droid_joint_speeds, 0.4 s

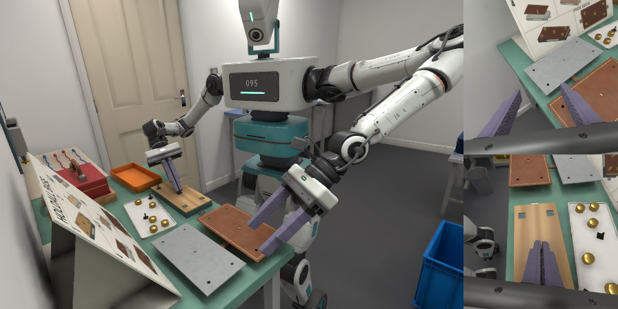R joints 4 49 -10 120 -100 76 -36, 388 -175 865, 17 64 -75, 93 -36 -10, 3. L joints -44 113 16 118 81 -8 -169, 505 260 928, 59 -46 -67, -62 -78 0, 76. Torso joints 368. Base. Camera 874 517 1281, -71 -62 -34, -63 77 -7

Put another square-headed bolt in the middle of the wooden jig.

[-0.20, -0.01, 0.13, 0.01, 0.04, -0.18, -0.21, 1.00, 0.00, 0.00, 0.00, 0.00, 0.00, 0.00, 0.00, 0.40, 0.000, 0.000, 0.000, 0.000]
